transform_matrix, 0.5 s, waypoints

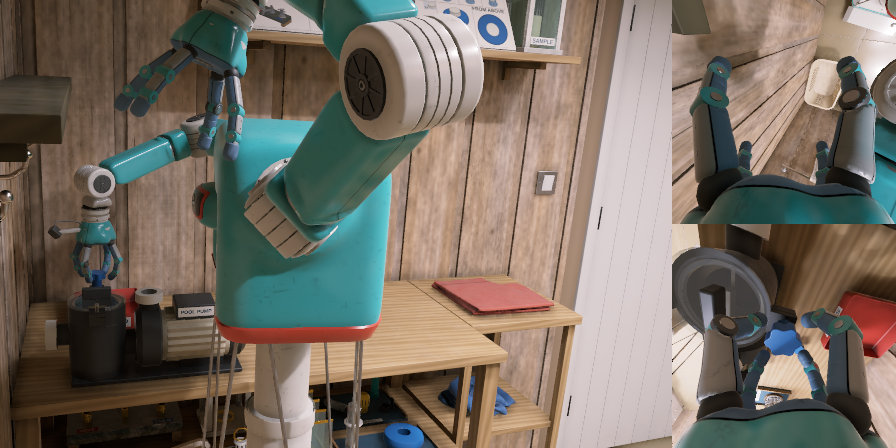R 379 -435 210, 0 0 -100, -35 -94 0, 53, tips 0 -33 123, 33 0 123, 0 33 123, -33 0 123. L 176 329 633, 40 14 -91, -43 -84 -32, 126, tips 0 73 123, 73 0 123, 0 -73 123, -73 0 123. Base. Camera 147 1075 709, -20 -95 -23, -98 19 6
right matrix: 0.937 -0.350 -0.005 0.379 -0.350 -0.937 0.001 -0.435 -0.005 0.001 -1.000 0.210; gripper: 0.053; thumb: 0.000 -0.033 0.123; index: 0.033 0.000 0.123; middle: 0.000 0.033 0.123; ring: -0.033 0.000 0.123
left matrix: 0.808 -0.433 0.400 0.176 -0.521 -0.842 0.141 0.329 0.276 -0.322 -0.905 0.633; gripper: 0.126; thumb: 0.000 0.073 0.123; index: 0.073 0.000 0.123; middle: 0.000 -0.073 0.123; ring: -0.073 0.000 0.123
base: 0.000 0.000 0.000

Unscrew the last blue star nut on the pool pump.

right matrix: 0.937 -0.349 -0.005 0.379 -0.349 -0.937 0.001 -0.435 -0.005 0.001 -1.000 0.210; gripper: 0.015; thumb: 0.000 -0.007 0.115; index: 0.001 0.000 0.111; middle: 0.000 0.001 0.111; ring: -0.002 0.000 0.111
left matrix: 0.808 -0.432 0.401 0.176 -0.521 -0.842 0.141 0.329 0.276 -0.323 -0.905 0.633
